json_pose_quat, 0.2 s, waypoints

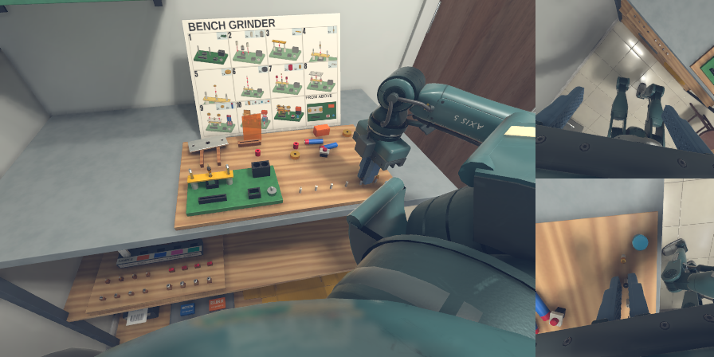R 249 -483 39, 0 0 -100, -93 38 0, 11. L 376 179 340, 0 0 -100, 0 -100 0, 110. Base. Head -40 46. Camera 91 -52 441, 53 -45 -72, -65 -76 0
{"right": {"position": [0.249, -0.483, 0.039], "rotation": [0.000, -0.558, 0.830, 0.001], "gripper": 0.011}, "left": {"position": [0.376, 0.179, 0.340], "rotation": [0.001, 1.000, 0.000, 0.000], "gripper": 0.110}, "base": [0.000, 0.000, 0.000], "head": [-0.702, 0.800]}

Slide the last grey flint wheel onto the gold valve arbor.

{"right": {"position": [0.249, -0.483, 0.038], "rotation": [-0.002, -0.558, 0.830, 0.000], "gripper": 0.000}, "head": [-0.694, 0.799]}
